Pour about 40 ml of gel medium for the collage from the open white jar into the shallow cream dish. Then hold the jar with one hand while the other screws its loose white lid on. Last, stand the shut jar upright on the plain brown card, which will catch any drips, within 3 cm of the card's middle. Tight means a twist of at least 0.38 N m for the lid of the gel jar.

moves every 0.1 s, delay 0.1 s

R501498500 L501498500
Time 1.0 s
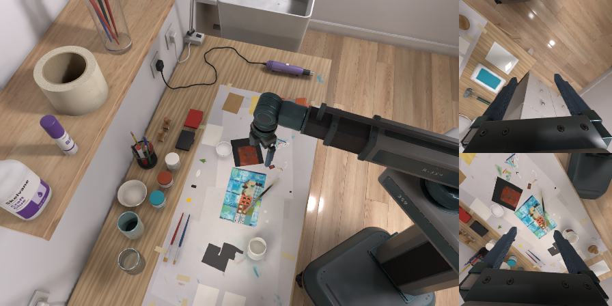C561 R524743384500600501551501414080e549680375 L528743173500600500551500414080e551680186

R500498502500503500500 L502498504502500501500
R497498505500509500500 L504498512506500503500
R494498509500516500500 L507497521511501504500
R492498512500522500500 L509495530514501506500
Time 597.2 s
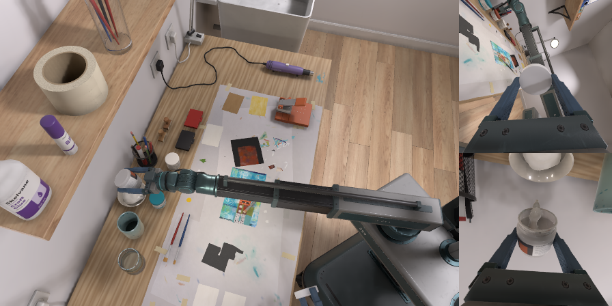C561 R402769374402517513487500401066e489758362 L554758282473500596525403507065e596758230

R517532496498500484500
R507507498499500496500
R486463504502500516500
R495488502501500505500
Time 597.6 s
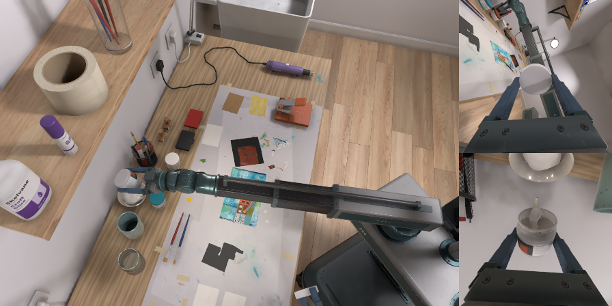C561 R402769374402517513487499401066e488758362 L554758282473500596525403507065e596758230

R517532496498500484500
R507506498499500496500
R486462504502500517500
R495488502501500505500
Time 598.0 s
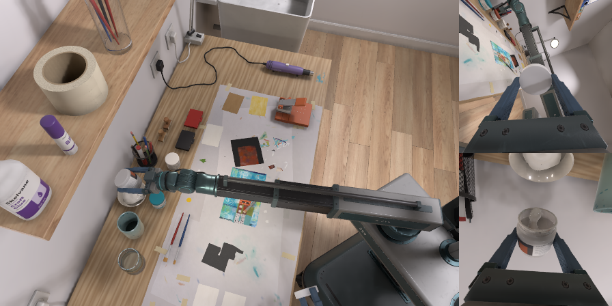C561 R402769374402517513487499401066e489758362 L554758282473500596525403507065e596758230

R517532496498500484500
R507507498500500496500
R486463504502501516500
R495488502501500505500
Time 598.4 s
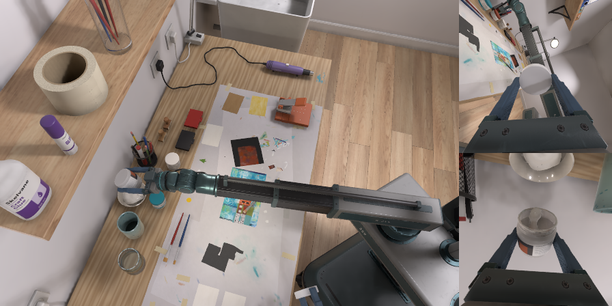C561 R402769374402517513486500401066e488758362 L554758282473500596525403507065e596758230

R517532495498500484500
R507506498499500496500
R486462504502500517500
R495488502501500505500
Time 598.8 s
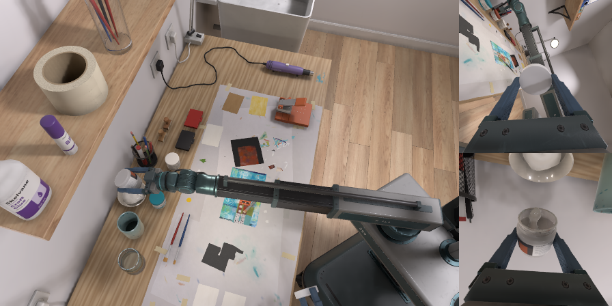C561 R402769374402517513487499401066e489758362 L554758282473500596525403507065e596758230

R517532496498500484500
R507507498499500496500
R486462504502500516500
R495488502501500505500
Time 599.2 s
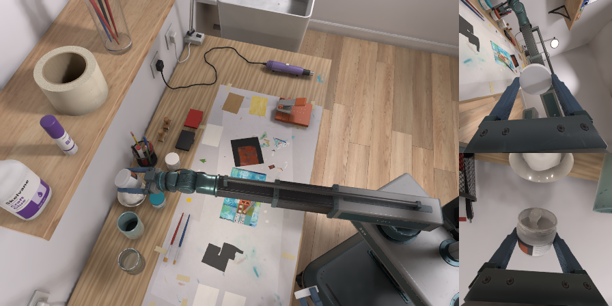C561 R402769374402517513487499401066e489758362 L554758282473500596525403507065e596758230

R516532496498500484500
R507506498500500496500
R486462504502500517500
R495488501500500505500
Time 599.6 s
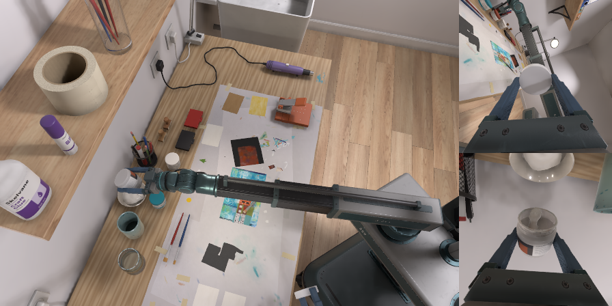C561 R402769374402517513487500401066e489758362 L554758282473500596525403507065e596758230

R516532496498500484500
R507507498500500496500
R486462504502500516500
R495488502501500505500
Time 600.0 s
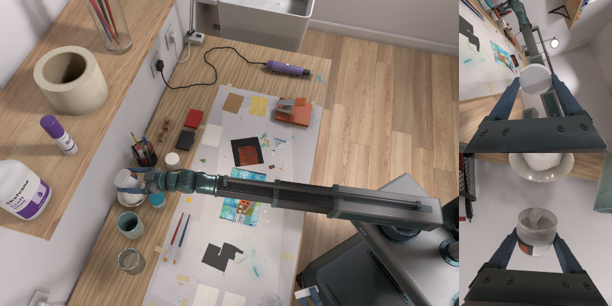C561 R402769374402517513487499401066e489758362 L554758282473500596525403507065e596758230

R517532496498500484500
R507507498499500496500
R486462504502500516500
R495488502501500505500
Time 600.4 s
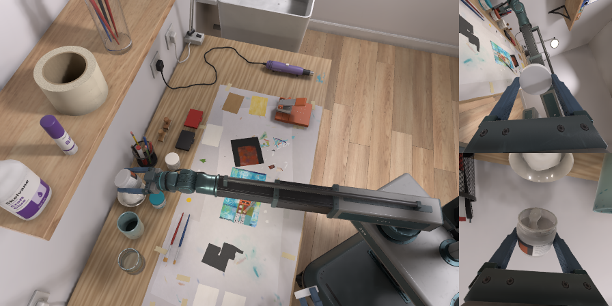C561 R402769374402517513487499401066e488758362 L554758282473500596525403507065e596758230

R517532496498500484500
R507507498499500496500
R486462504502500516500
R495488502501500505500
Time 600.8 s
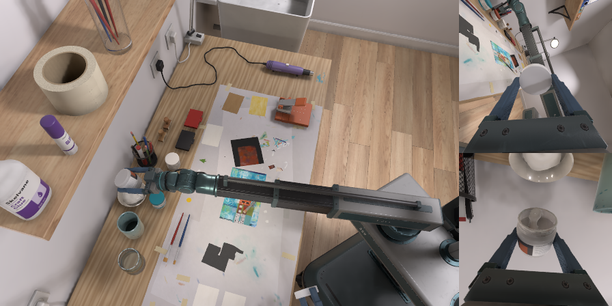C561 R402769374402517513487499401066e489758362 L554758282473500596525403507065e596758230

R517532496498500484500
R507506498500500496500
R486462504502500517500
R495488502500500505500
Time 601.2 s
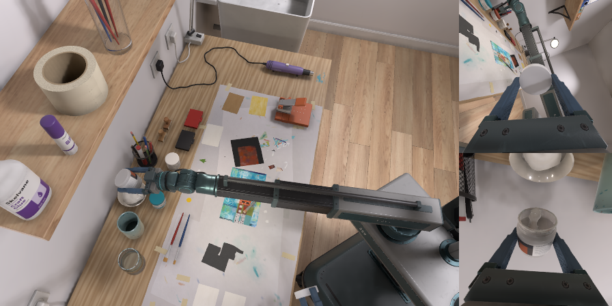C561 R402769374402517513487500401066e489758362 L554758282473500596525403507065e596758230

R517532496498500484500
R507507498500500496500
R486462504502501516500
R495488502501500505500
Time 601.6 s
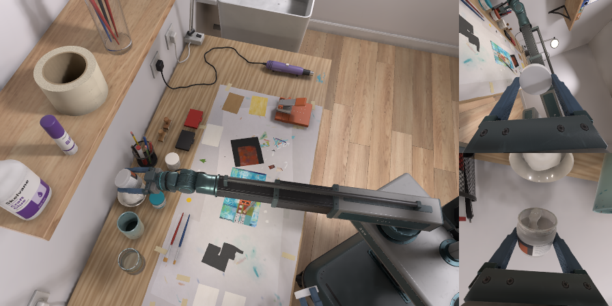C561 R402769374402517513486500401066e489758362 L554758282473500596525403507065e596758230

R516532495498500484500
R507507498499500496500
R486462504502500517500
R495488502501500505500
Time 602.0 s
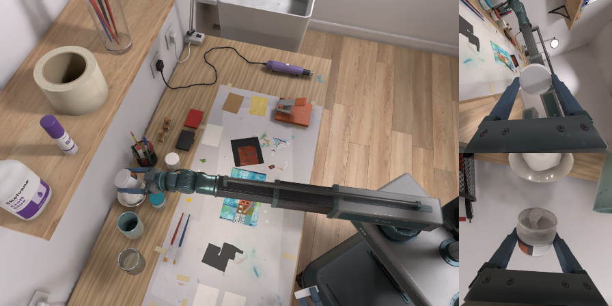C561 R402769374402517513487499401066e489758362 L554758282473500596525403507065e596758230

R516532496498500484500
R507507498499500496500
R485460505502500517500
R488476504502500510500
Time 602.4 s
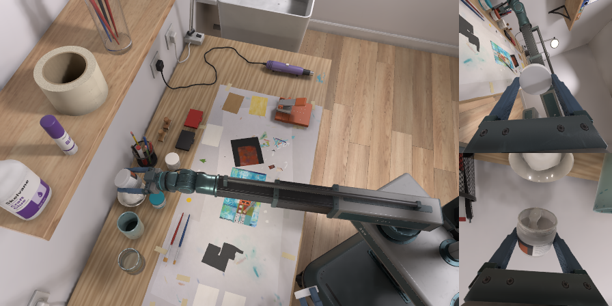C561 R402769374402516513487499401066e488758362 L554758282473500596525403507065e596758230

R506517499499500491500
R513525496498500487500
R507511498
hold
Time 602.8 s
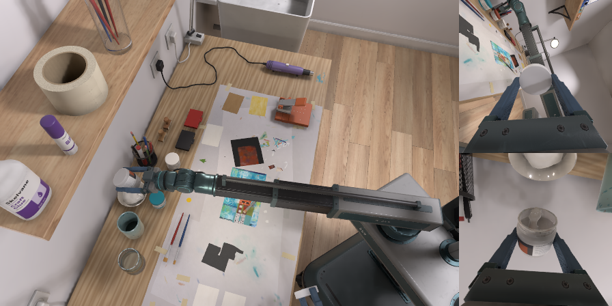C561 R404775374404526513487499401066e489758362 L554758282473500596525403507065e596758230

hold
hold
hold
hold
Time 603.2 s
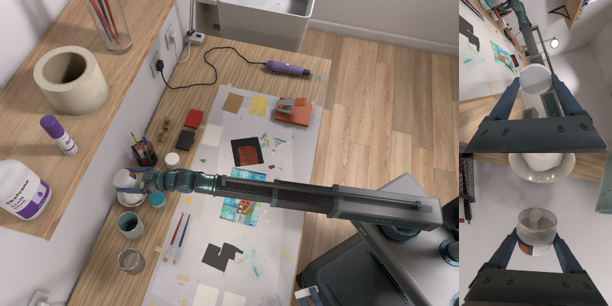C561 R403775374404526513487499401066e489758362 L554758282473500596525403507065e596758230

hold
R493474502502500511500
R488460503503500518500
R504498499500500500500
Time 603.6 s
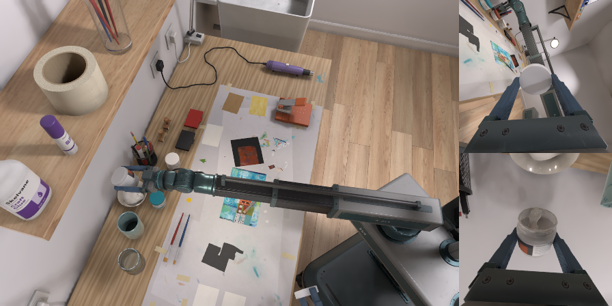C561 R401767374402514513487500401066e488758362 L554758282473500596525403507065e596758230

R521539494497500481500
R508509498499500495500
R486463504502500516500
R496488502501500505500
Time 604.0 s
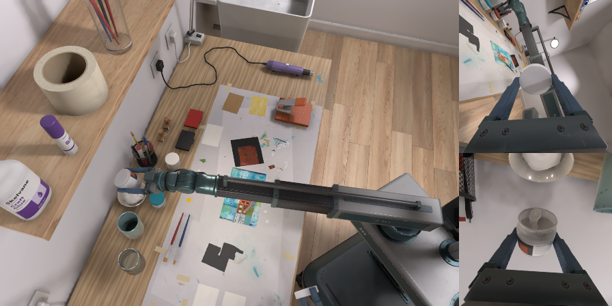C561 R402769374402517513487499401066e488758362 L554758282473500596525403507065e596758230

R517532496498500484500
R507507498500500496500
R486462504502500517500
R495488501500500505500
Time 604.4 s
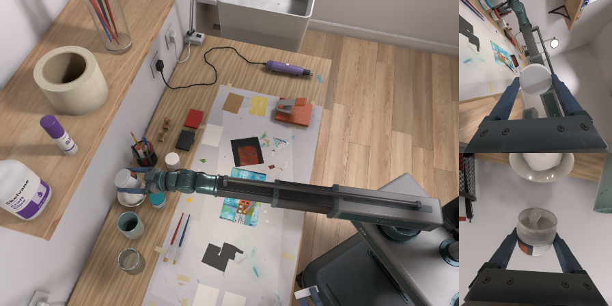C561 R402769374402517513487500401066e489758362 L554758282473500596525403507065e596758230

R517532496498500484500
R507507498500500496500
R486462504502500516500
R495488502500500505500
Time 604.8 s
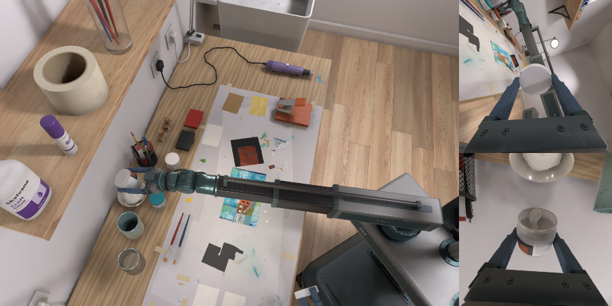C561 R402769374402517513487500401066e488758362 L554758282473500596525403507065e596758230

R517532496498500484500
R507507498500500496500
R486462504502501516500
R495488502501500505500
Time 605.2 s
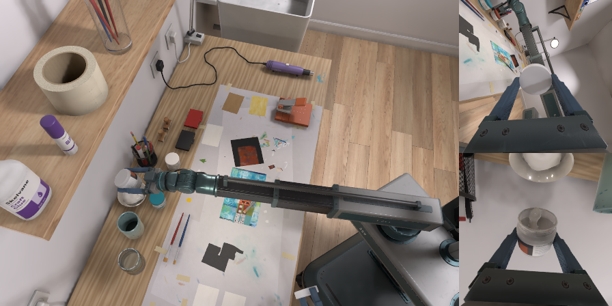C561 R402769374402517513486500401066e488758362 L554758282473500596525403507065e596758230

R517532496498500484500
R507507498499500496500
R486462504502500517500
R495488501501500505500
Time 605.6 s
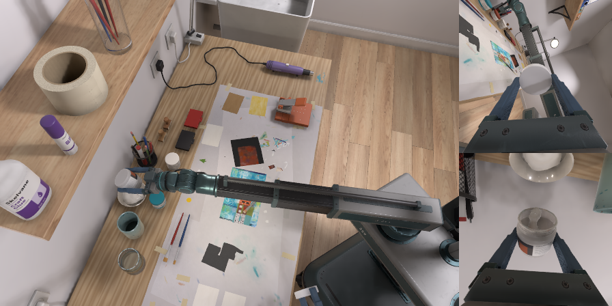C561 R402769374402517513487499401066e489758362 L554758282473500596525403507065e596758230

R517532496498500484500
R507507498499500496500
R486462504502500517500
R495488502501500505500
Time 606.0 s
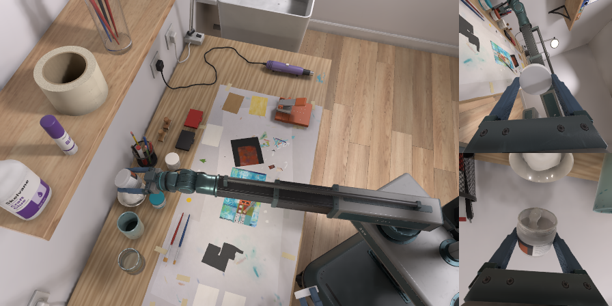C561 R402769374402517513487499401066e489758362 L554758282473500596525403507065e596758230

R517532496498500484500
R507507498500500496500
R486462504502500516500
R495488502501500505500
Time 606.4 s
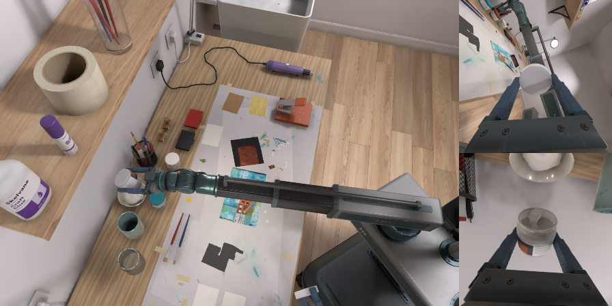C561 R402769374402517513487500401066e489758362 L554758282473500596525403507065e596758230

R516532496498500484500
R507507498499500496500
R486462504502500517500
R495488502501500505500
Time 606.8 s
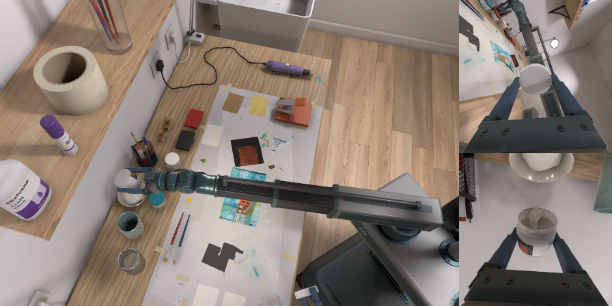C561 R402769374402517513487499401066e489758362 L554758282473500596525403507065e596758230

R517532496498500484500
R507507498499500496500
R486462504502500516500
R495488501501500505500
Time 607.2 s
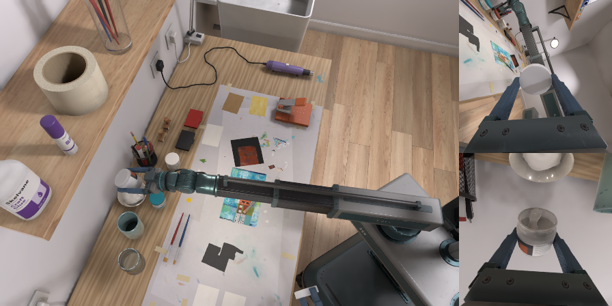C561 R402769374402517513487499401066e489758362 L554758282473500596525403507065e596758230

R517532496498500484500
R507507498499500496500
R486462504502500516500
R495488502501500505500
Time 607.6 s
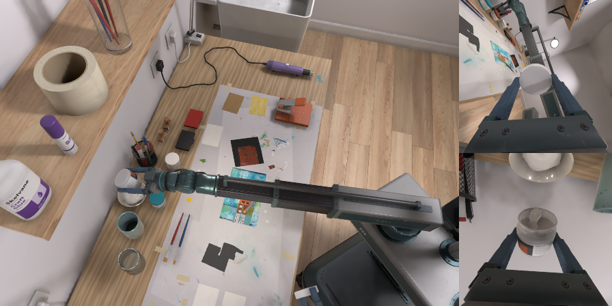C561 R402769374402517513487499401066e489758362 L554758282473500596525403507065e596758230

R517532496498500484500
R507506498500500496500
R486462504502500517500
R495488502500500505500
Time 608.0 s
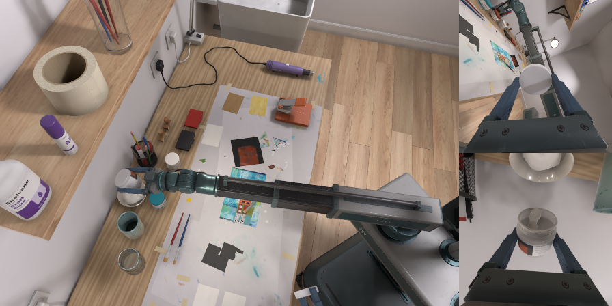C561 R402769374402517513487500401066e489758362 L554758282473500596525403507065e596758230

R516532496498500484500
R507507498500500496500
R486462504502500516500
R495488502501500505500
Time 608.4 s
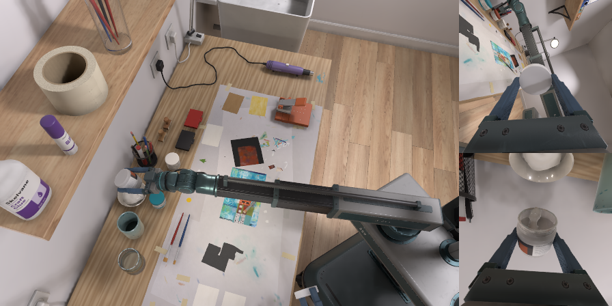C561 R402769374402517513487499401066e489758362 L554758282473500596525403507065e596758230

R516532496498500484500
R507507498499500496500
R486462504502500517500
R495488502501500505500
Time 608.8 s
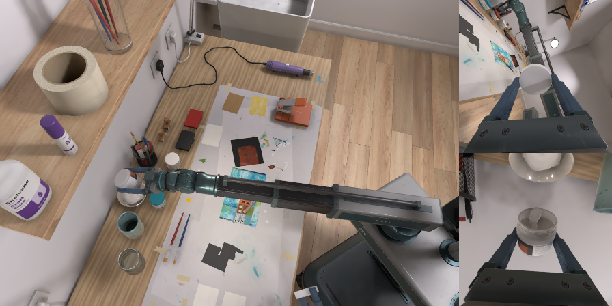C561 R402769374402517513487499401066e489758362 L554758282473500596525403507065e596758230

R517532496498500484500
R507507498499500496500
R485460504502501517500
R488476504502500510500
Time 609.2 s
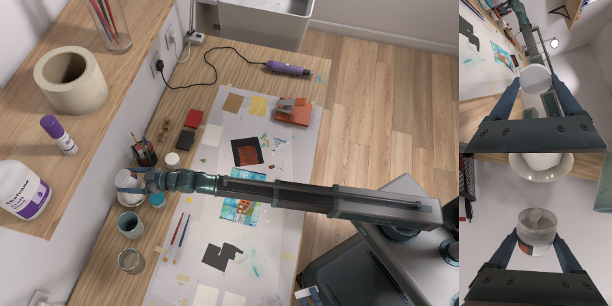C561 R402769374402516513486499401066e488758362 L554758282473500596525403507065e596758230

R506517498499500491500
R512525497498500487500
R507511498
hold
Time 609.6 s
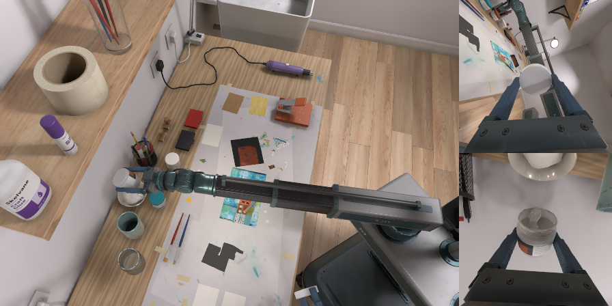C561 R404775374404526513486499401066e489758362 L554758282473500596525403507065e596758230

hold
hold
hold
hold
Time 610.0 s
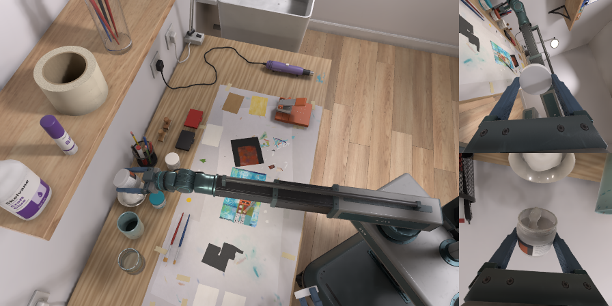C561 R403775374404526513486499401066e489758362 L554758282473500596525403507065e596758230

hold
hold
hold
R501496500 L501497500
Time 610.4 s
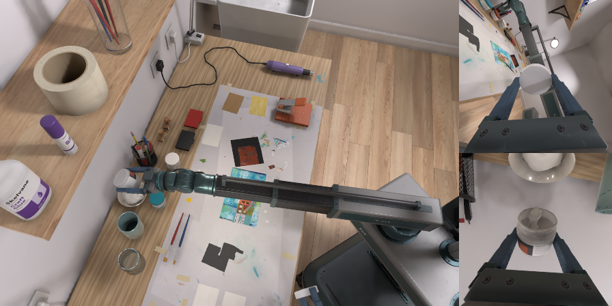C561 R403775374404526513486499401066e489758362 L554758282473500596525403507065e596758230

R501491500e500494500 L501493500e500494500
R501484500e500486500 L501485500e500486500
R501475500e500480500 L502476500e500480500
R502470500e501477500 L502471500e500477500
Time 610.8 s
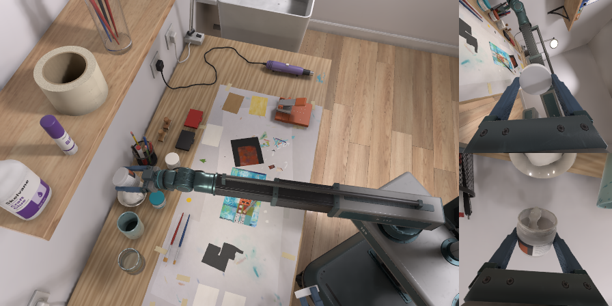C561 R403770374404526513486499401066e489753362 L554753282473500596525403507065e596753230

R502467500e501477500 L501468499e500477500
R501469500e501477500 L501470499e499477499
R501471499e500477500 L501472499e500477500
R501472499e500477500 L502474500e500477500
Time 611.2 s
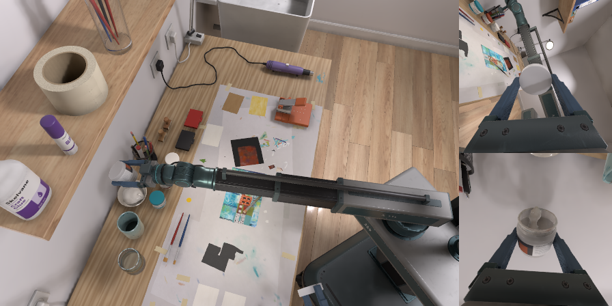C561 R403759374404524513486499401066e489743362 L554742282473498596525403505065e596743230

R502472499e500477500 L502474500e500477500
R501476500e499477500 L502477500e500477500
R501483500e499481500 L501483500e499481500
R501491500
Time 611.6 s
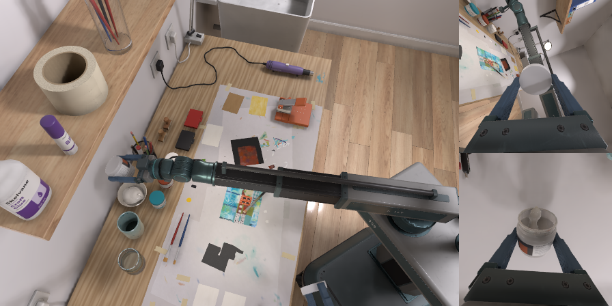C561 R403750374404526513486499401066e489734362 L554734282473500596525403507065e596734230

hold
hold
hold
R501504499500500497500
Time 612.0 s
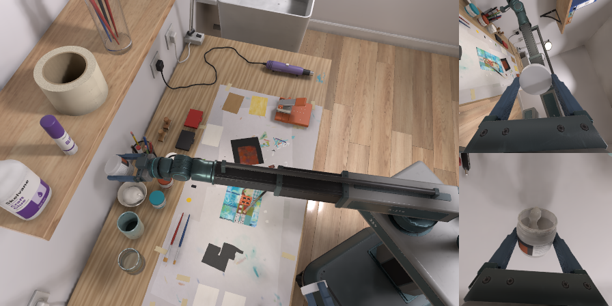C561 R403750374404526513486499401066e489733362 L554733282473500596525403507065e596733230

R501512498499500494500
R501521498499500489500
R502527498498500486500
R503529498498499484500
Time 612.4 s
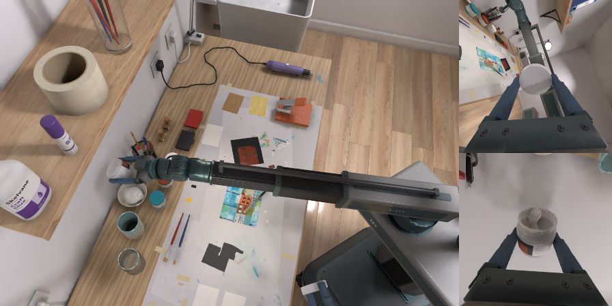C561 R403758373409539512486500401066e486733362 L554733282473500596525403507065e596733230

R505529498498499484500
R507528498498500484500
R508527497498500484500
R509524497498500485500
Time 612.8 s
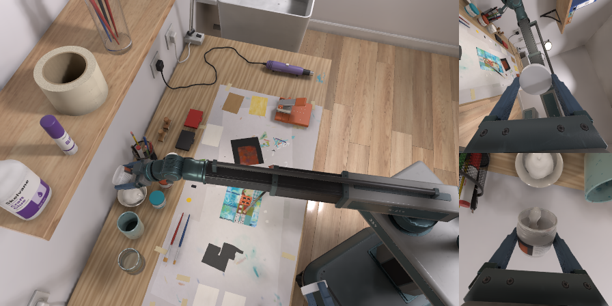C561 R405771372420559511487500401066e481733362 L554733282473500596525403507065e596733230

R509519498499500487500
R507513499499500491500
R505507499499500494500
hold
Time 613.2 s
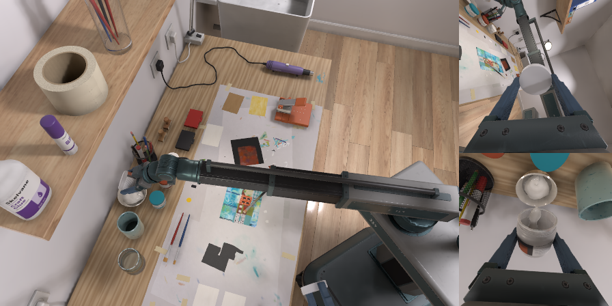C561 R408778372429570509487500401066e478733362 L554733282473500596525403507065e596733230

hold
hold
hold
hold
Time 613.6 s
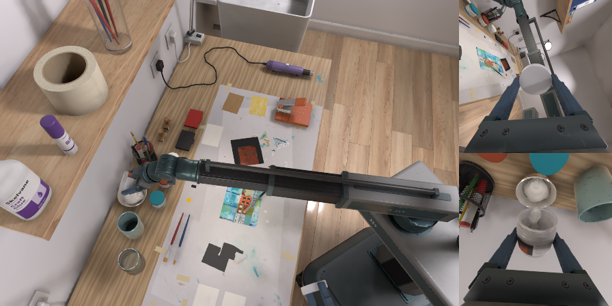C561 R408778372430571509487500401066e477733362 L554733282473500596525403507065e596733230

hold
hold
hold
hold
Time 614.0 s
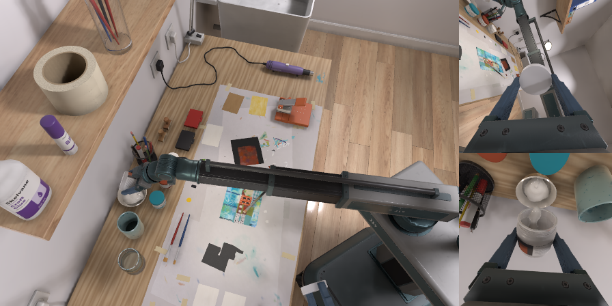C561 R408778372430571509487500401066e477733362 L554733282473500596525403507065e596733230

hold
R510500499497502499500
R520503499494505498500 L501499499
R532505499491509496500
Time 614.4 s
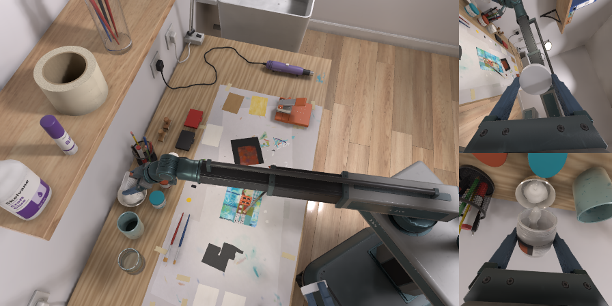C561 R411779372431572509484496401066e480733363 L554734282473500596525403507065e596733230

R540508498488512494500
R544509497487513494500
R544509497487513493500 L502499500
R544509498487513493500 L501503504498501500500
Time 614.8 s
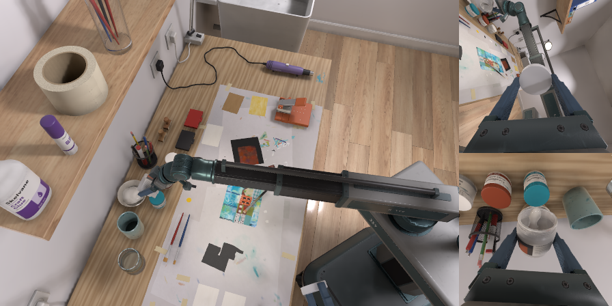C561 R428783371439579507466481408066e492733362 L554734282473500596525403507065e596733230

R543508498487514493500 L499508509496503499500
R543508498487514493500 L498513516493504499500
R543507497488513493500 L497517521492505499500
R544507497488513493500 L497518524491506499500
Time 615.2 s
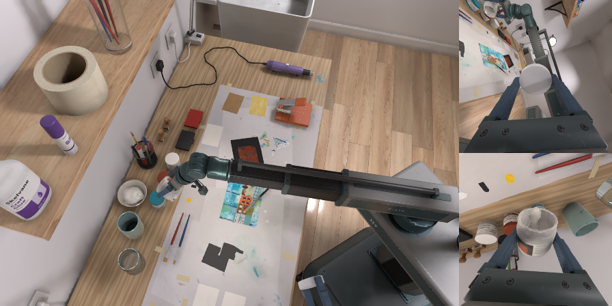C561 R446787370448585503446470421066e504733364 L553739288478508597524404514065e592733235

R544506496488514492500 L496517524491506499500
R543506496488514492500 L496517523492506499500
R543505496488514492500 L496516524492506499500
R543504497488514492500 L496516524492506500500
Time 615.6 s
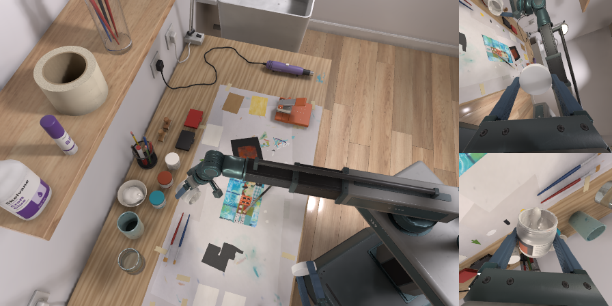C561 R463790368458591497428464440066e515733365 L551746298487520597524406523065e584733243

R543503496489514492500 L497516524492506500500
R542503496489514492500 L497517523491506499500
R542502496489514492500 L497518523491506499500
R542501496489514492500 L496518522491506499500
